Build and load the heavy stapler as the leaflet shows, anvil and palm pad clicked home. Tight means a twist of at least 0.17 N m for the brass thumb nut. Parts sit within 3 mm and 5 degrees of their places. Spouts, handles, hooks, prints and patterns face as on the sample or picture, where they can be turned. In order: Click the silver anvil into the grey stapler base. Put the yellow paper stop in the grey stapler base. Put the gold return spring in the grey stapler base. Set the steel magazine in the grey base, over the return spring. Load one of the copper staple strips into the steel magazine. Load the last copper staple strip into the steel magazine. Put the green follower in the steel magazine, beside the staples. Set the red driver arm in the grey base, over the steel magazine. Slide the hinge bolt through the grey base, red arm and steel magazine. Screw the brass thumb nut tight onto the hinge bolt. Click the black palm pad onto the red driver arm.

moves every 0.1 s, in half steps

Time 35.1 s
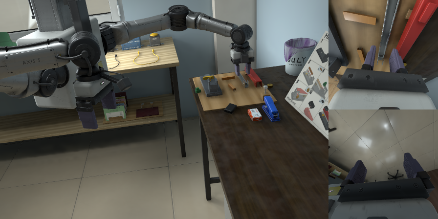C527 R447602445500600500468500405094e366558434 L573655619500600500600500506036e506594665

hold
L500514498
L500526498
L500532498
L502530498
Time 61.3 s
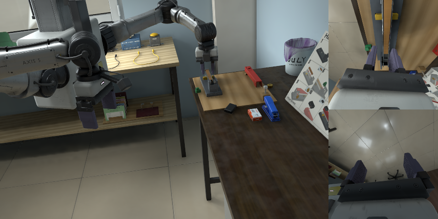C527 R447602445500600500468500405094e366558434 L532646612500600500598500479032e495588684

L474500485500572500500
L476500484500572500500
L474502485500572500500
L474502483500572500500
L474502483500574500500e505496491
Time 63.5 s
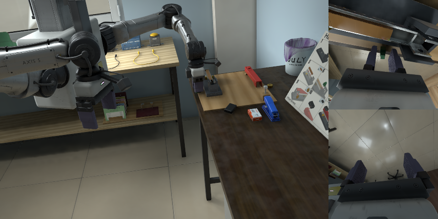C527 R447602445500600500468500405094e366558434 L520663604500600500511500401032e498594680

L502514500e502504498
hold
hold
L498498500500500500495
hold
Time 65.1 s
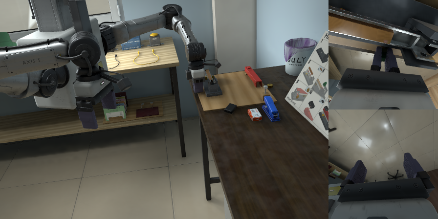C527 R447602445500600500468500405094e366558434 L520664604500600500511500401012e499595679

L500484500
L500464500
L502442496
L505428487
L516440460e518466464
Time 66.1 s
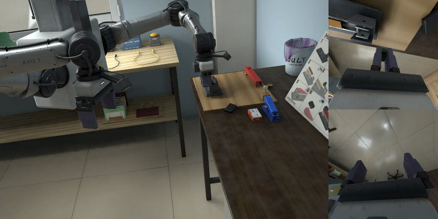C527 R447602445500600500468500405094e366558434 L528649581500600500511500401012e508588658

L517554452e518522446
L506568481
L500560498
L500542504
L500520502
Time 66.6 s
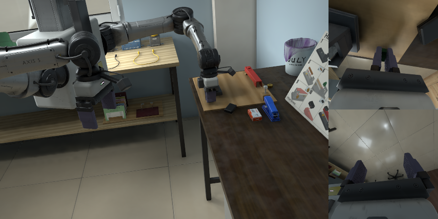C527 R447602445500600500468500405094e366558434 L530663574500600500511500401012e511594650

L502506500
hold
hold
L498500502500500500515
hold
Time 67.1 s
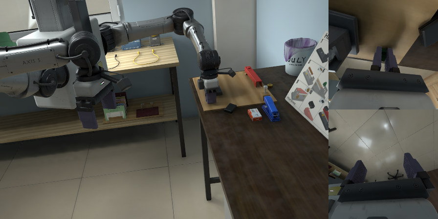C527 R447602445500600500468500405094e366558434 L530664574500600500511500401012e511595650

L500500500
hold
hold
hold
L500498500
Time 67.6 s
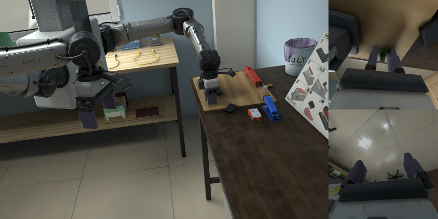C527 R447602445500600500468500405094e366558434 L531664574500600500511500401027e511595650

L500488500
L502474500500498500507
L510462501500494500500
L521458504500490500500
L521474504500488500500
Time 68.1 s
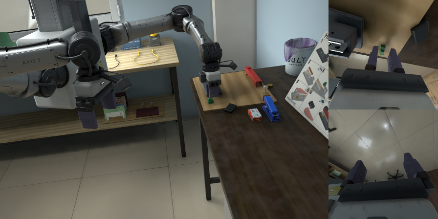C527 R447602445500600500468500405094e366558434 L533656575500600500517500401030e511592651

L514492502500490500500
hold
hold
hold
hold
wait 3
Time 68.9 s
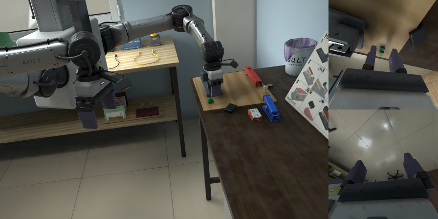C527 R447602445500600500468500405094e366558434 L534655575500600500520500402034e511591651

L500514498500508500500
L498528496500516500500e503506490
L498532496500514500500
L498526498500506500495
L498516500500502500500
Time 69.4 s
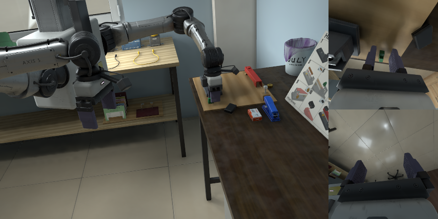C527 R447602445500600500468500405094e366558434 L534662574500600500512500401034e511594650

hold
hold
L500500500500500500495
hold
L500500500500500500495
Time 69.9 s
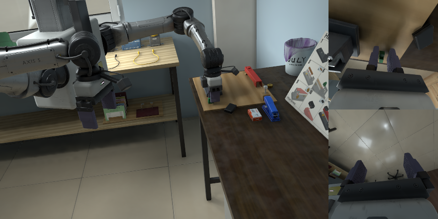C527 R447602445500600500468500405094e366558434 L534662574500600500511500401020e511594650

hold
L500500500500500500495
hold
L500500500500500500496
hold
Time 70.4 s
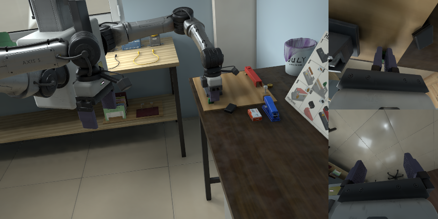C527 R447602445500600500468500405094e366558434 L534662574500600500511500401010e511594650

L500500500500500500497
hold
L500496500
L500482500
L502464500
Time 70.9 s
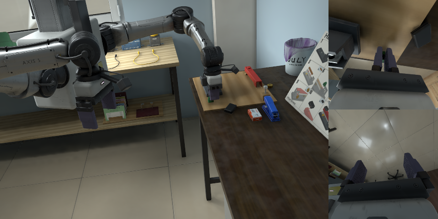C527 R447602445500600500468500405094e366558434 L534659574500600500511500401009e511593650

L502440502
L500424504500494500500
L500428520500474500500
L502446538500452500500e486466536
L501470548500438502500
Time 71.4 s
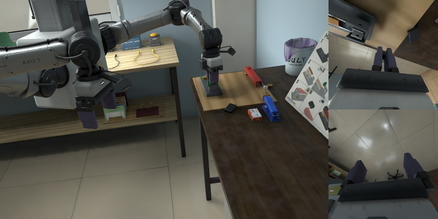C527 R447602445500600500468500405094e366558434 L534643580501600499536499407009e509585655

L501490550500432502500
L501500550500432500500
L501500550500432500500e482496542
L502502552502432500500e482496540
L502502552502432500500e482498538
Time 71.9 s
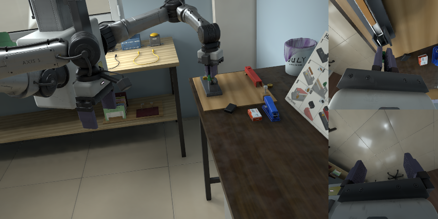C527 R447602445500600500468500405094e366558434 L535642594500600500585500447009e504584667

L501500550500430500500e480500540
L501500550500432500500e478500541
L503502544500442502500e482504534
L502504536500452502500e485506528
L501514524500466500500e488504521
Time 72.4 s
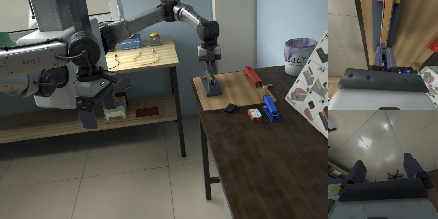C527 R447602445500600500468500405094e366558434 L535643606500600500600500500009e499584677

L501522514500480500500
L501516506
hold
hold
hold
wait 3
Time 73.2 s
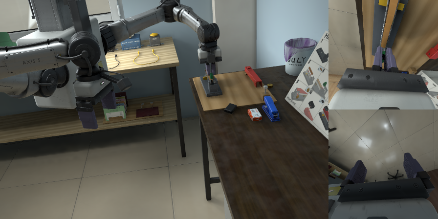C527 R447602445500600500468500405094e366558434 L535646607500600500600500505009e498585678

L500502498499500508500
L502506498500500516500
L504508498500500520500
L502510496498502518500
L500512498499502510500
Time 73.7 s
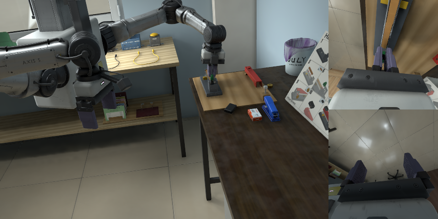C527 R447602445500600500468500405094e366558434 L535648606485599499599515504009e500587675

L498514502500500504500
L499510506
L501504508
L501502506
L500504502
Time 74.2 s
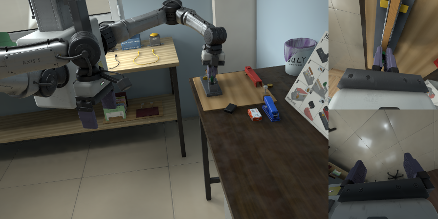C527 R447602445500600500468500405094e366558434 L535650607485599499599515505009e500588676

L502504500
hold
L502502500501500494500
L500502500501500488500
L498502500500500486500
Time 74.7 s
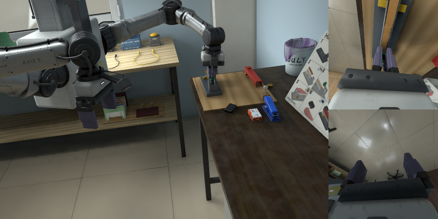C527 R447602445500600500468500405094e366558434 L536650607490600500599510505009e500588676

L498502498500500486500
L498504498500500486500
L498506498499500488500
L498506498499500494500
L499504494
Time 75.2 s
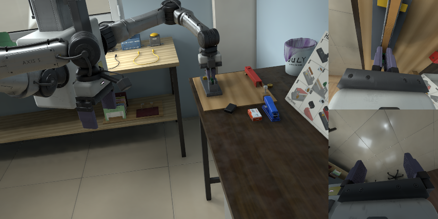C527 R447602445500600500468500405094e366558434 L535652607500600500600500505009e499588678

L501502492
L501500492
L500502496
L500504500
hold
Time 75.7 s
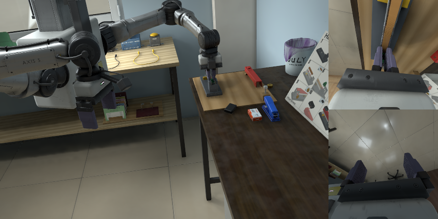C527 R447602445500600500468500405094e366558434 L535652606500600500600500505009e500589677

hold
hold
L498500500500500498508
hold
hold
hold
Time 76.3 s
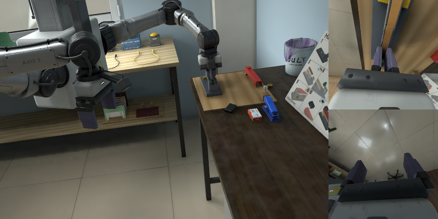C527 R447602445500600500468500405094e366558434 L535652606501600500600499505015e499589677

hold
hold
L502492500e500488498
L502476502
L519468504500500500534
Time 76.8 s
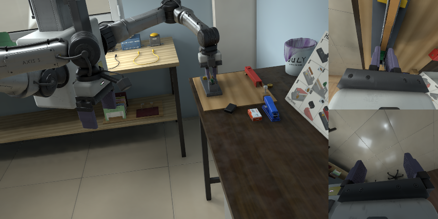C527 R447602445500600500468500405094e366558434 L536649606501600500600499505017e499587677

L547476511
L574488514
L588504517500498502500
L594514518
L597518520e523508455
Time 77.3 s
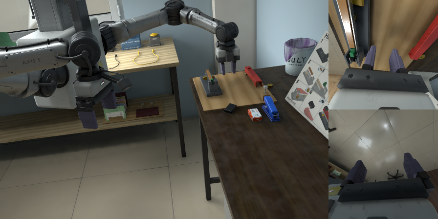C527 R447602445500600500468500405094e366558434 L557649611499600499600501506040e503588671

L597518520
L597516520502498498500
L591516520
L584516517
L566518513
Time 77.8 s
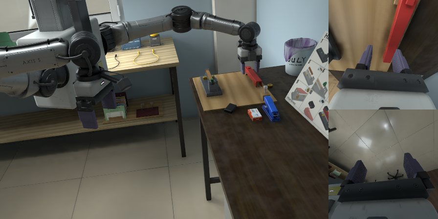C527 R447602445500600500468500405094e366558434 L582653616499600500600501506051e510593655

L541520508
L521518506
hold
hold
hold
hold
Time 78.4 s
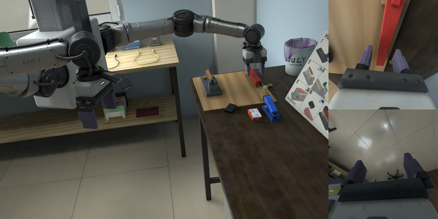C527 R447602445500600500468500405094e366558434 L586655617500600500600500506051e512597649

hold
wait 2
L502514498
L502526496
L500532496
L500526498
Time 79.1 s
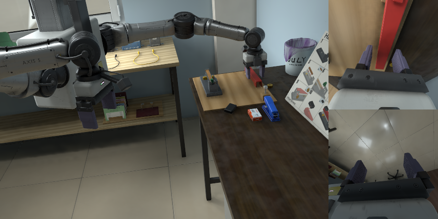C527 R447602445500600500468500405094e366558434 L586660616500600500600500506051e512599648

L500514502
L500504502
hold
L500500500500500500460
L500500500500500500460
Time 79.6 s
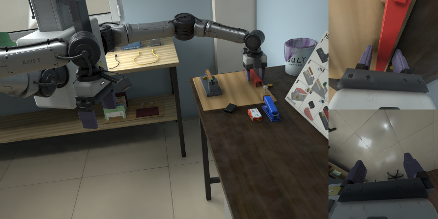C527 R447602445500600500468500405094e366558434 L586662616500600500600500506051e512600647

L500500500500500500460
L500500500500500500460
L500500500500500500460
hold
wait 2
L500496500
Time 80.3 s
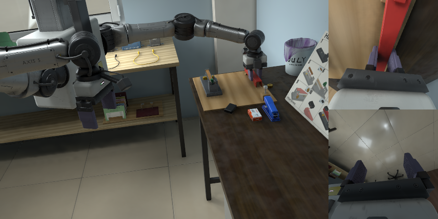C527 R447602445500600500468500405094e366558434 L586662616500600500600500506026e512600647

L496480498
Re500500500 L488462497e496470521
L457454493e489458549
L426454486e476452575
L406454484
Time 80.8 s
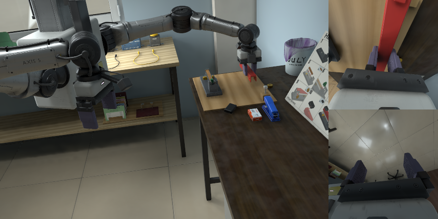C527 R447602445500600500468500405094e366558434 L577653614501600500600499507026e509592658

L399452481498502502500
L405454480
L416458483
L436472487e483480528
L459486490e490486515
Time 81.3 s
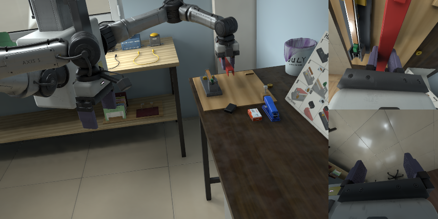C527 R447602445500600500468500405094e366558434 L553642610500600500600500506026e502585672

L481496494
L496498498
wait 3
L500500500
hold
hold
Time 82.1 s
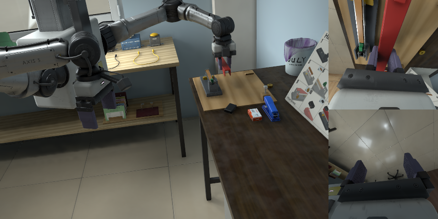C527 R447602445500600500468500405094e366558434 L551642609500600500600500506026e501584673

L486502501496502504500
L468504501491502509500
L454504501485502514500
L446506502482502518500
L452506503484502516500
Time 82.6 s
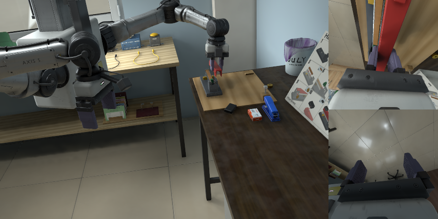C527 R447602445500600500468500405094e366558434 L540643609489599488599512503026e498587679

L464506502487502511500
L480506500491502507500
L490508499492500503500
L494506501
L494502501
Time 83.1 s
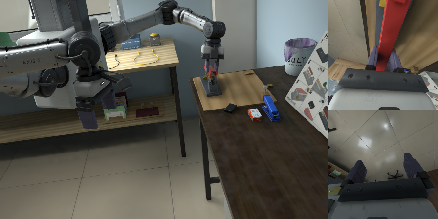C527 R447602445500600500468500405094e366558434 L536645610485597481599516502026e495590684

L494500501
L496500498
L498500500
hold
L500502500502500496500
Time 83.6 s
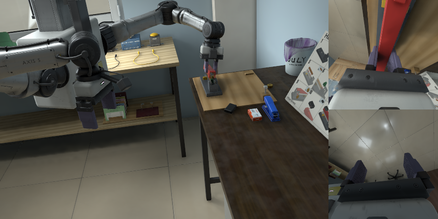C527 R447602445500600500468500405094e366558434 L535645609485597481599516502026e495590684

L500504500501498492500e495492507
L500506500503498492500
L502506500508500495500
L506504499506500497500
L508500499
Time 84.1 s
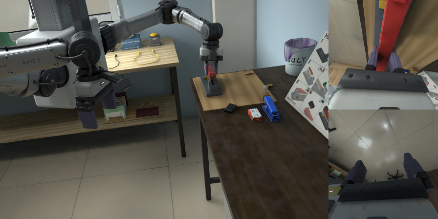C527 R447602445500600500468500405094e366558434 L535647609490598484599510503026e495589684

hold
hold
L504502500504500500500
L502504500506500499500
L502504500506498497500
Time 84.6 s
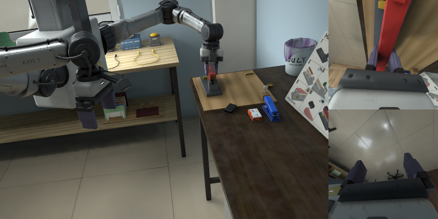C527 R447602445500600500468500405094e366558434 L535647609490599487599510503026e496589683

L502504500506498497500
L502504502506500495500
L502502502503500494500
hold
hold
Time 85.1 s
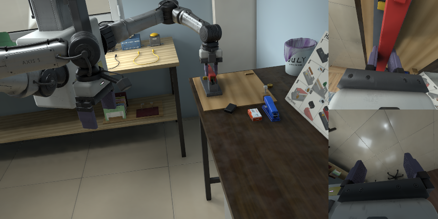C527 R447602445500600500468500405094e366558434 L535648609494599490600507503026e496589683

L502498500502498500500
hold
hold
L500502500503500494500
L500506500507500487500
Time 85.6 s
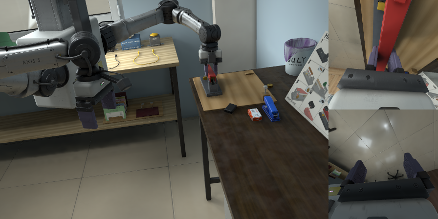C527 R447602445500600500468500405094e366558434 L535649609497600492600504504026e496588682

L500510498511500491500
L500512498512500495500
L500510498510500499500
L498506498506500501500
L500504496504498500500
